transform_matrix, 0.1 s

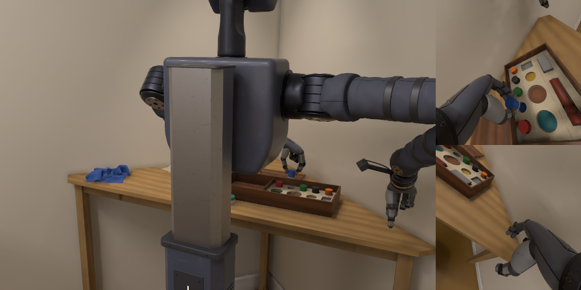R 291 -409 92, 0 0 -100, 100 0 0, 71, tips 15 4 124, 24 90 125, 6 90 125, -10 41 66, -21 39 60. L 571 -38 101, -1 0 -100, -25 97 1, 19, tips 15 -29 124, 24 -63 125, 7 -63 125, -10 -43 56, -22 -42 51. Base. Camera -849 -402 550, 87 42 -24, 44 -90 1
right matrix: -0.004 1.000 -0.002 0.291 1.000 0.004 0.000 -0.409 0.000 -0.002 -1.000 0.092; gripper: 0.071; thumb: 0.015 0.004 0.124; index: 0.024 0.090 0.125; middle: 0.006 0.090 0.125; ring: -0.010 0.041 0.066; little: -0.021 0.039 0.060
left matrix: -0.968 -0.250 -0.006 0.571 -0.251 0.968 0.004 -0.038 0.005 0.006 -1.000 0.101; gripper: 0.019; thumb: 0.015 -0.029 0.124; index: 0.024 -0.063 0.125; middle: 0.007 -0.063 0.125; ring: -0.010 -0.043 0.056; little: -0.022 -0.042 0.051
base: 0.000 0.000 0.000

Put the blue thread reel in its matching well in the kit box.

right matrix: -0.004 1.000 -0.001 0.291 1.000 0.004 0.000 -0.408 0.000 -0.001 -1.000 0.092; gripper: 0.070; thumb: 0.015 0.003 0.124
left matrix: -0.968 -0.251 0.003 0.572 -0.251 0.968 0.007 -0.039 -0.004 0.006 -1.000 0.086; gripper: 0.005; thumb: 0.017 -0.043 0.120; index: 0.022 -0.054 0.123; middle: 0.006 -0.057 0.123; ring: -0.011 -0.042 0.056; little: -0.021 -0.041 0.051
